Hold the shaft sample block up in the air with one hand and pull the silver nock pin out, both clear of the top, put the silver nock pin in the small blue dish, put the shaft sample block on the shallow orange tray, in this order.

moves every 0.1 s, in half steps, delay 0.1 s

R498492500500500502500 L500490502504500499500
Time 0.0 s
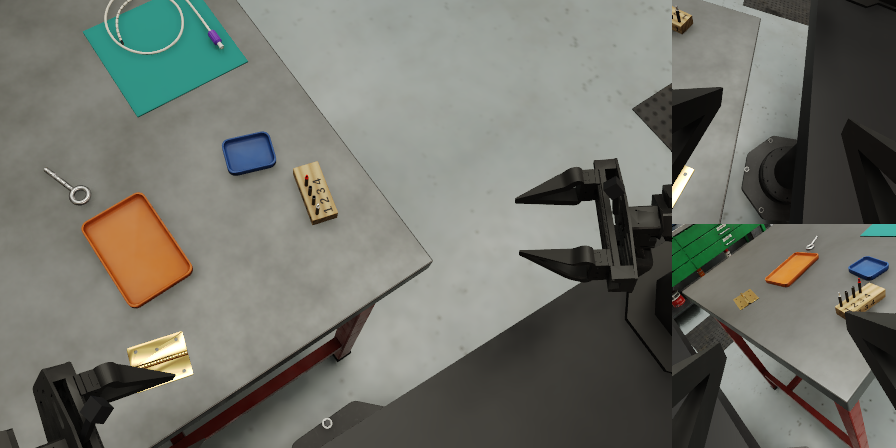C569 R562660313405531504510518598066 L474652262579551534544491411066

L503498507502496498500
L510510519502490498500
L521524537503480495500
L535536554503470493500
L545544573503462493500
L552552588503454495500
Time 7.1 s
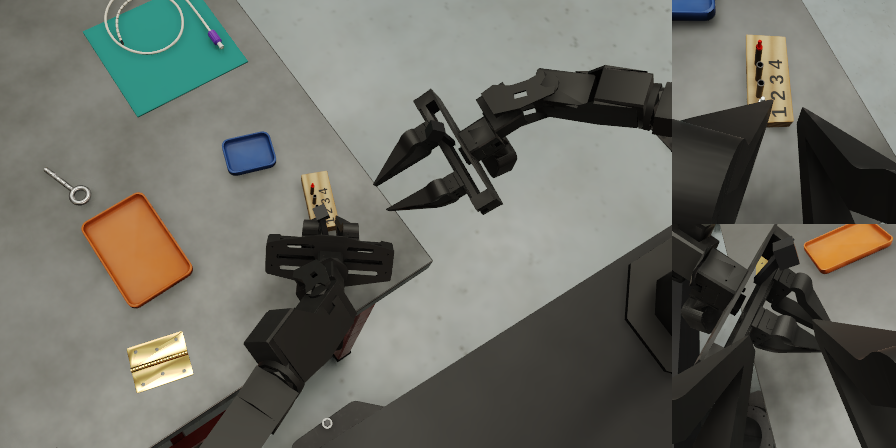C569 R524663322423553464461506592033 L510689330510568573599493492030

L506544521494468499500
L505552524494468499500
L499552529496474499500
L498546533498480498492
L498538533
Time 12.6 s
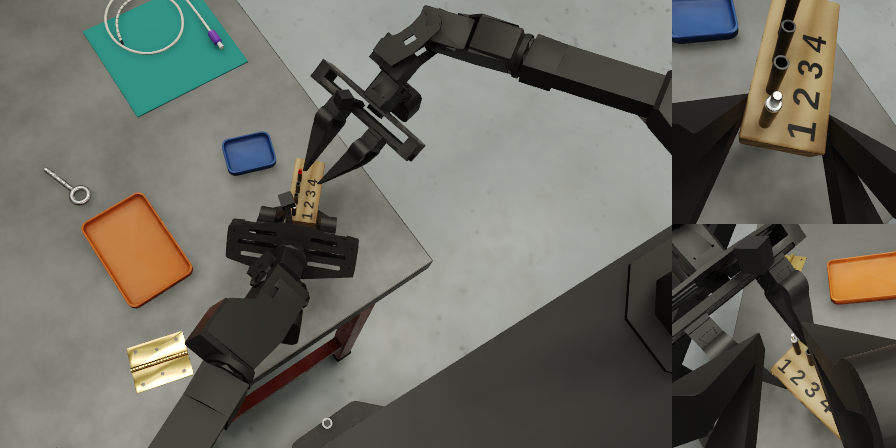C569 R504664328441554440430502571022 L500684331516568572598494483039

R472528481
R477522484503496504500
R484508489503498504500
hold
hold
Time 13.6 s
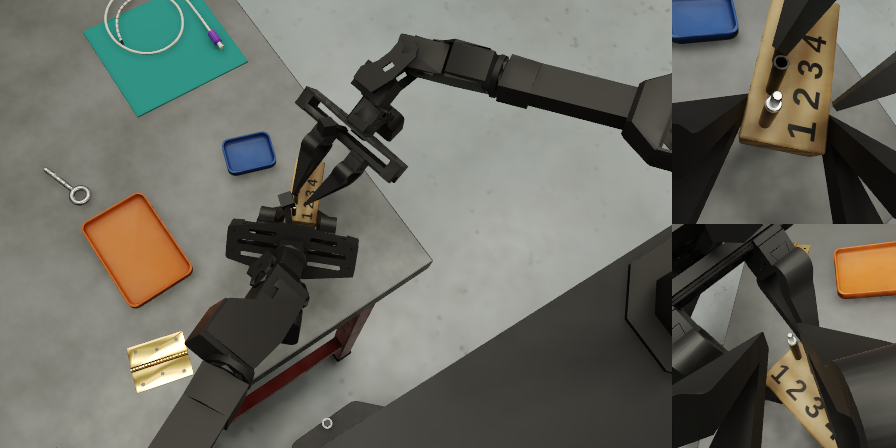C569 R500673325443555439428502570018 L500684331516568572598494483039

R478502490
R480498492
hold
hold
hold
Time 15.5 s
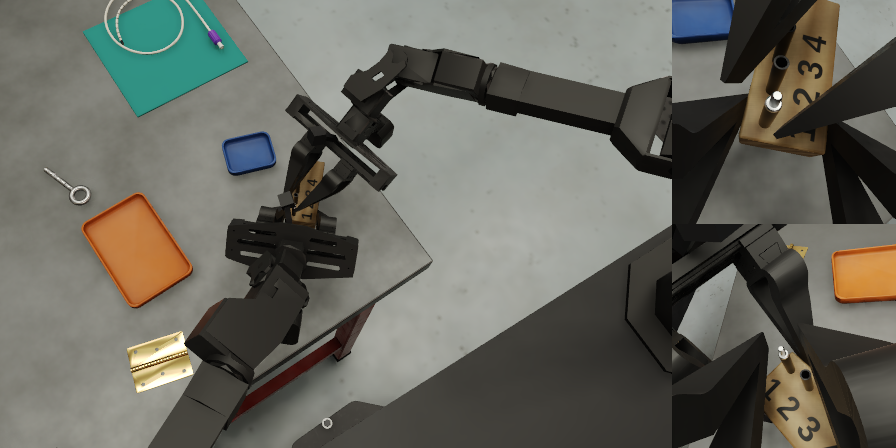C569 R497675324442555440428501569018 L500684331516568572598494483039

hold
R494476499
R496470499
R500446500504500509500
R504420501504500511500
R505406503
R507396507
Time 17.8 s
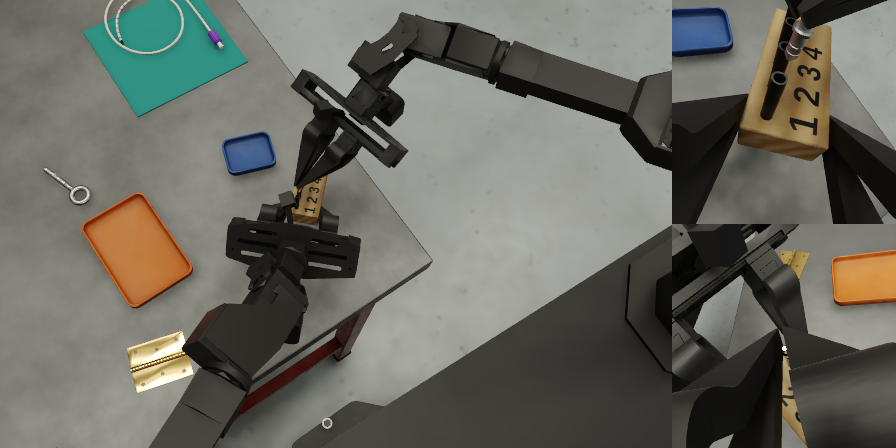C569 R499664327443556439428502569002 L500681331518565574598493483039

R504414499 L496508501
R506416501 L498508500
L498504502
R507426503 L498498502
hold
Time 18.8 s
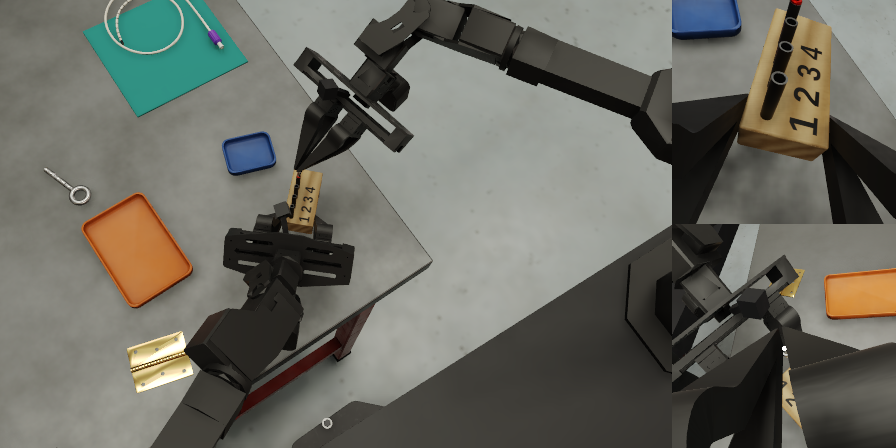C569 R499658328441555441429501571002 L499687330516565574599493485039

R485572568499540494500 L393454484506466497500
R478584578499546494500 L373468478502460498500
R473594583499550494500 L363474474502456498500
R473598583501552494500 L359476474500456498500
R476596584501552494500 L359474474500456498500
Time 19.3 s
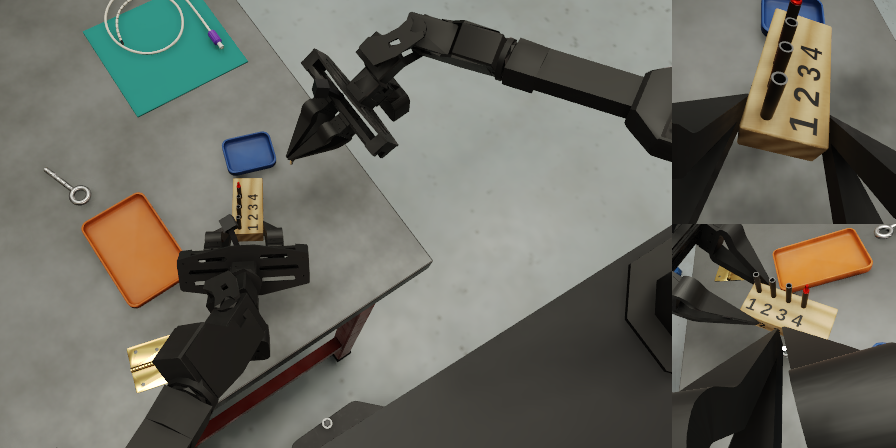C569 R496673340431558456448504585002 L480689326500568573599492507039

R480594585501550494500 L363476474500456498500
R480582587501548494500 L371478474502458498500
R479570583504542497500 L383478476502462500500
R481552569504534497500 L405476482504470499500
R482534554504526501500 L428470487504478499500
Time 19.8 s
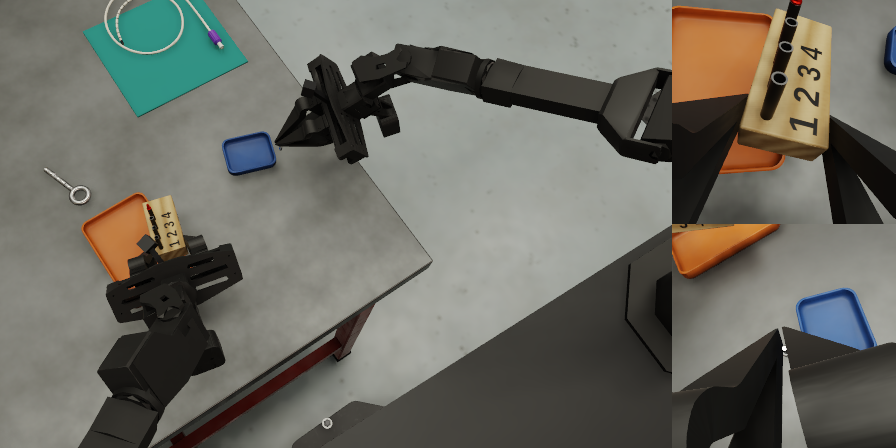C569 R492692355424562479478505597002 L456694320481572567593492535039

R487512537 L456464494
L475458499
hold
R492480512
R490480510
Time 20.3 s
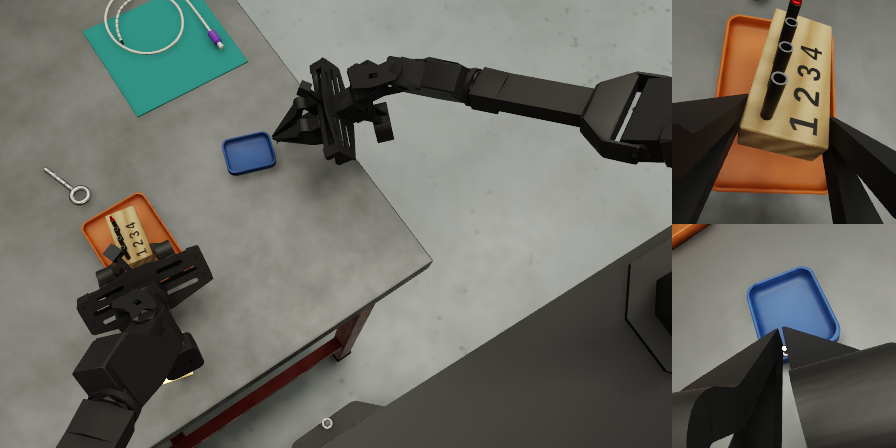C569 R491699361424563488488505599002 L447696318474573563590494544039

R481484506502502502500
R470490502502502500500
R453500497503502495500
R437506492502500491500
R439514491
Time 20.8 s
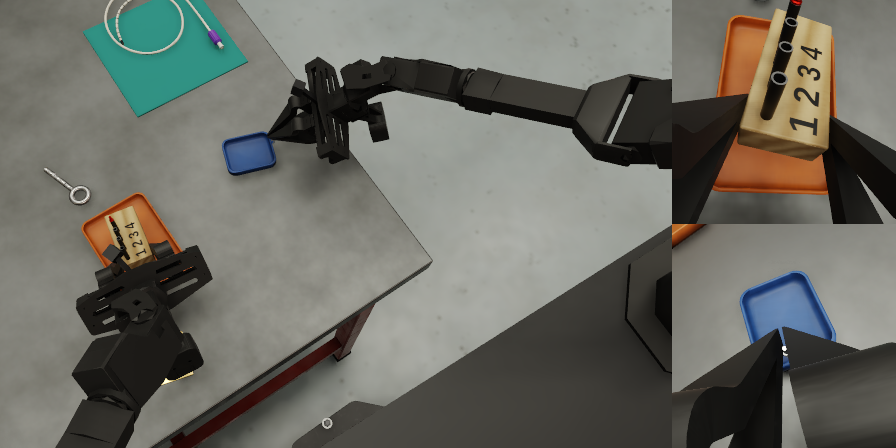C569 R488700361425565489490505599002 L447696318474573563590494544039

R448516494503498495500
R463516499
R472510503505500503500
R480500504
hold
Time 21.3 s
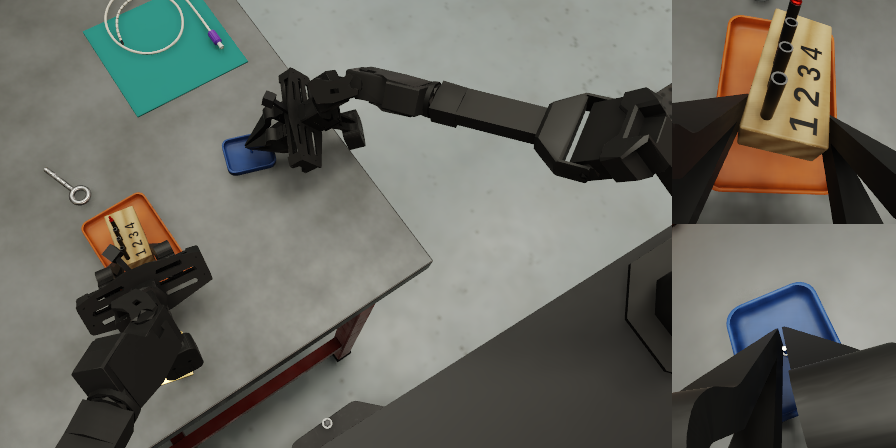C569 R480706360428569489490505599002 L447696318474573563590494544039

hold
hold
R492488502503500504514
hold
hold
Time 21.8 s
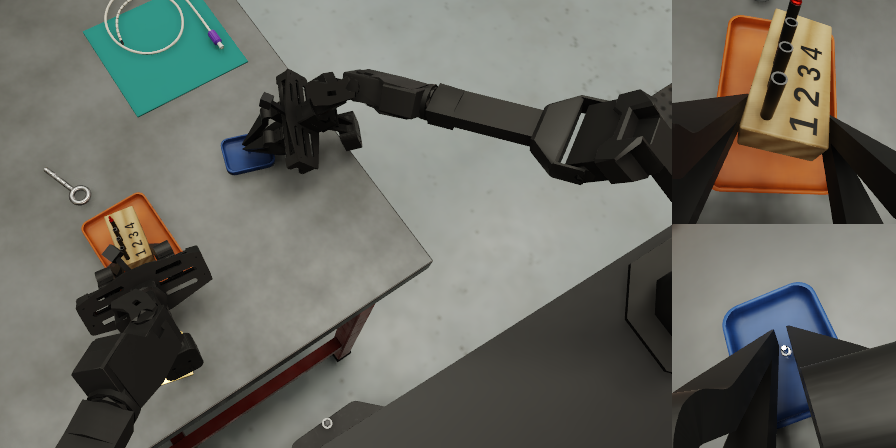C569 R480707361428568490491505599016 L447696318474573563590494544039

hold
R490472500
R484430501504500509500
R482384503507500515515
R505354505506500519500
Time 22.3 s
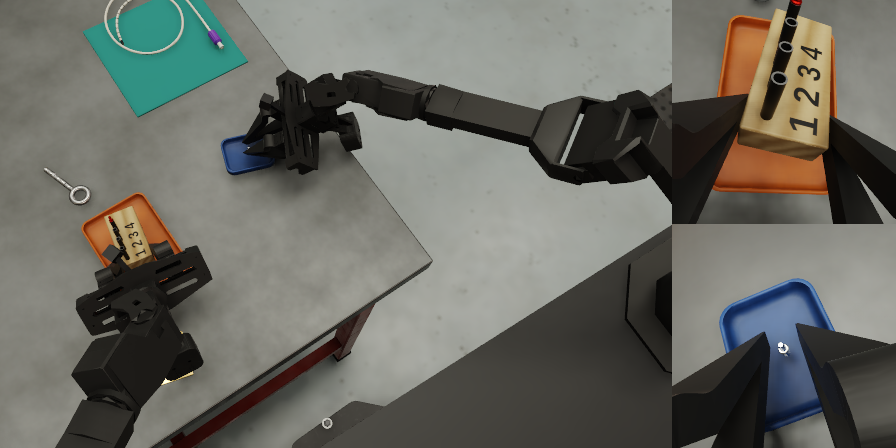C569 R480707361428569490491505599016 L447696317474573563590494544039

R530330508505500526531 L497460507
R559324511504500532500 L499484504506498499500
R576342516503502536506 L503512504504498499500
R574368514500504533500 L503536506500500500500
R561388511499504529500 L505556507
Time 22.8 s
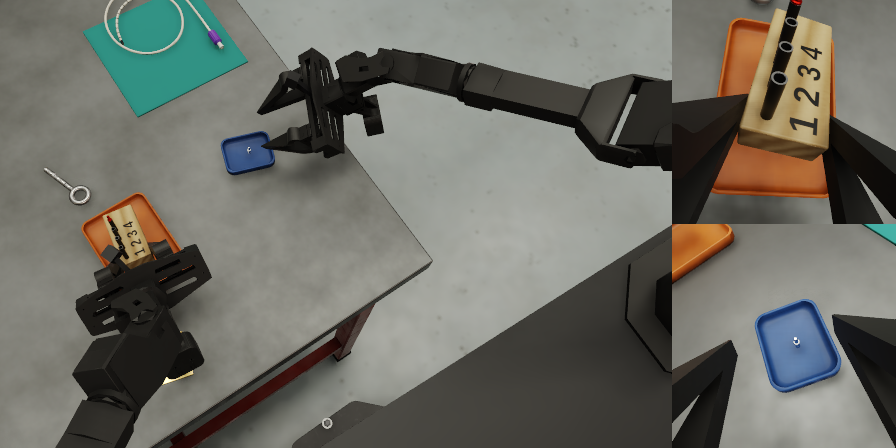C569 R488692361421561489488503599053 L447696318474573564589492545039

R538406507 L503556507
L501544506
R507430505 L501534504
L498528500500500502500
L498528498
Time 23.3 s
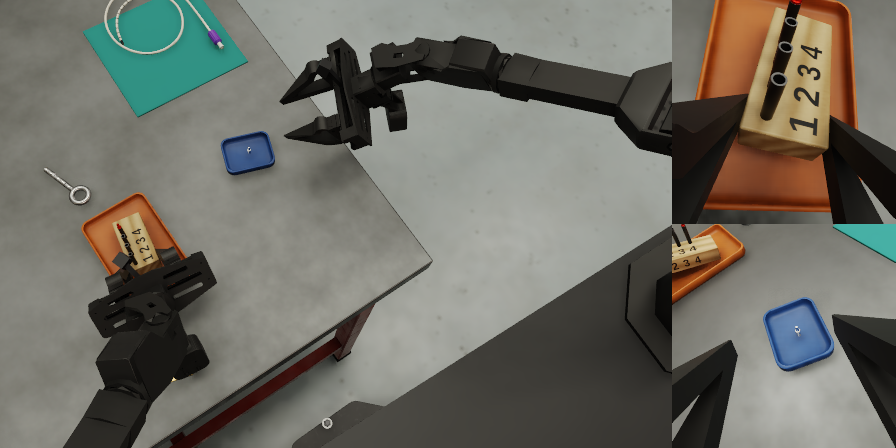C569 R494687361418556488490505599053 L447706319474573563589493545039

L499532496498500500500
L501534496
L504530497
L502522500
L504520497
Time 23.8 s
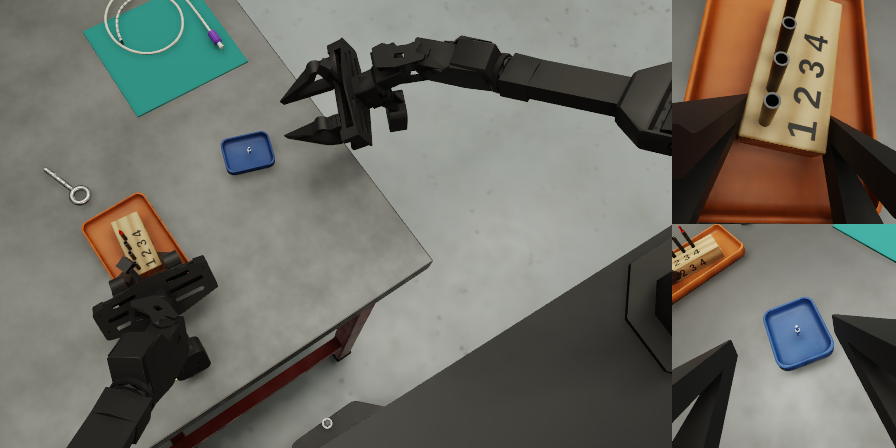C569 R494687361418555488490505599053 L447711319473573563589493545039

hold
hold
L504498499500500498500
L503478506504500497500
L503474506506500497500
L503474507506500497510
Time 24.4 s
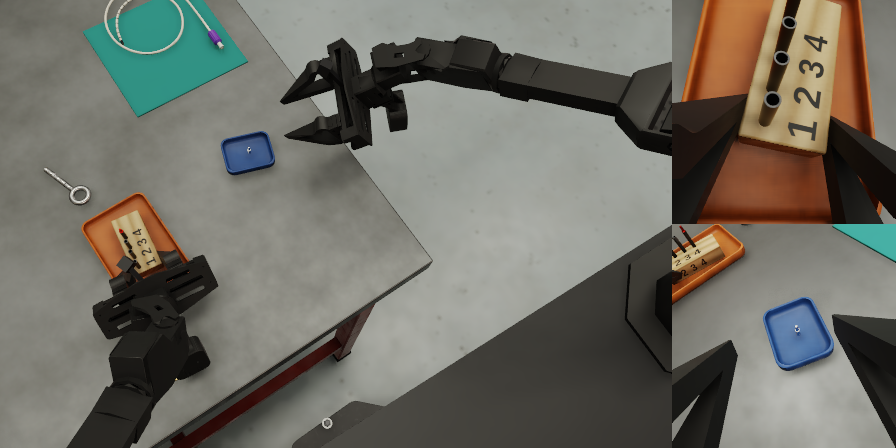C569 R494687361418555488490505599053 L447711319473573563589494545039

hold
L503470507
L505450505508500498500
L507424503
L511392494512500500500
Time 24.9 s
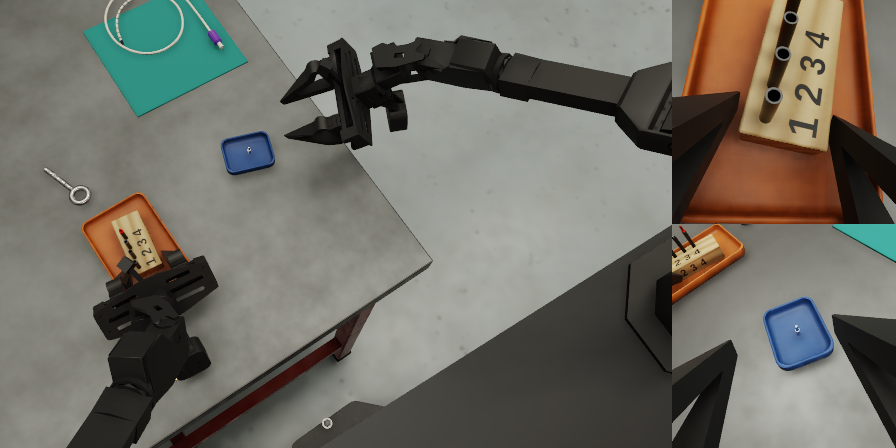C569 R494687361418555488490505599053 L447711318474573563589493545049

L513364485516500501513
L518356468523500504500
L520358453528498507504
L521376453528498509500
L519398460524500508500
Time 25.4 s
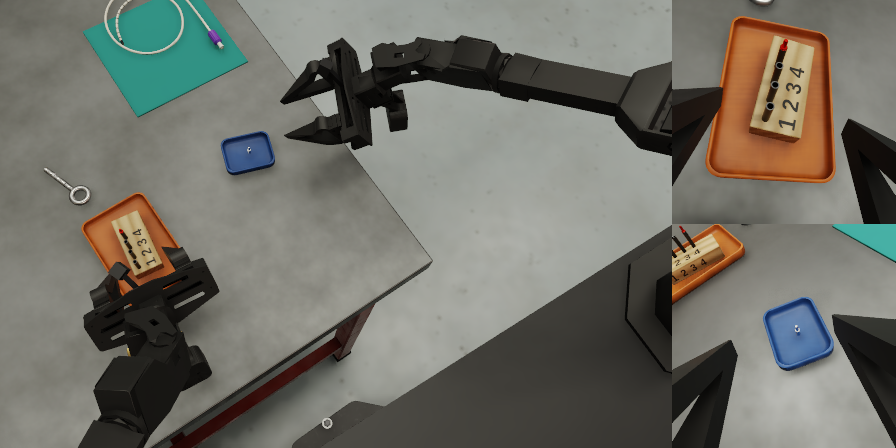C569 R494687361418555488490505599053 L449694313471568568589492546066

L514424475518502507500
hold
hold
hold
L502464502
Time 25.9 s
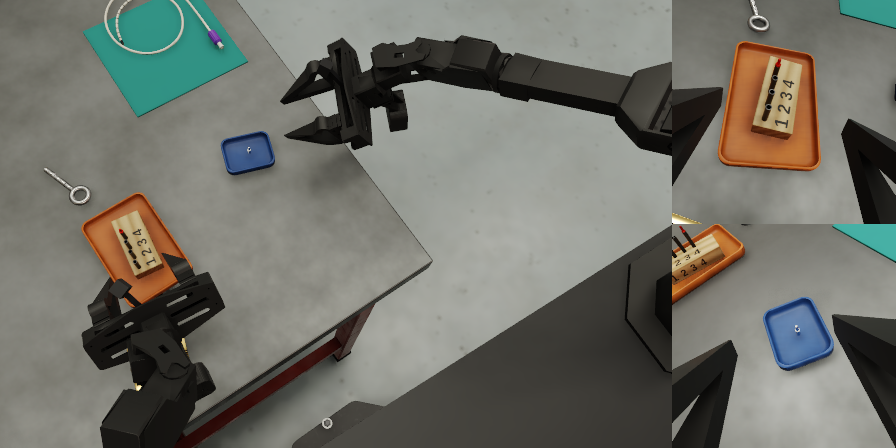C569 R494687361418555488490505599053 L451687309469563572589493545066

hold
hold
hold
hold
hold
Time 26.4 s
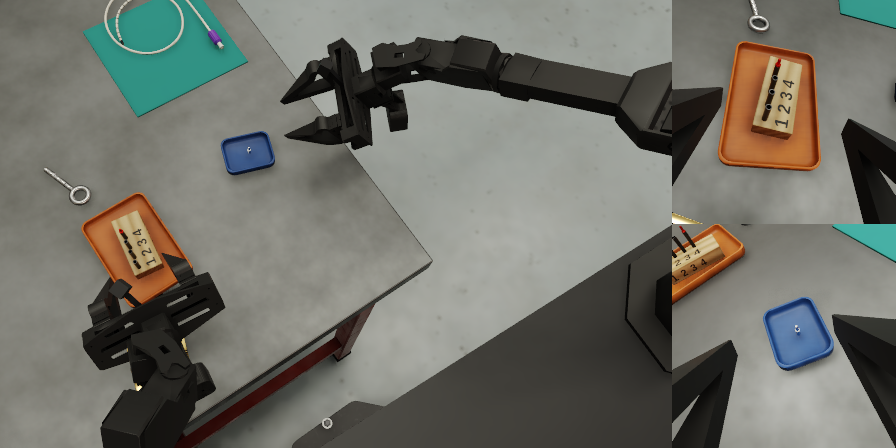C569 R494687361418555488490505599053 L451687308469563572589493545066

hold
hold
hold
hold
hold
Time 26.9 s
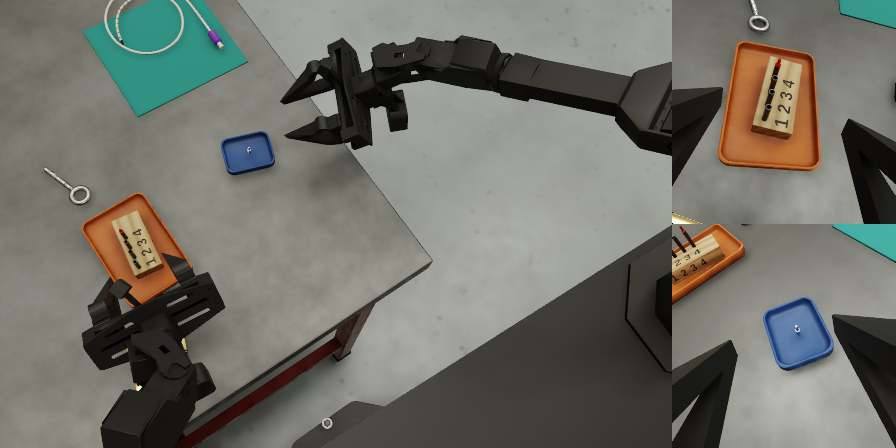C569 R494687361418555488490505599053 L451687308469563572589493545066

done
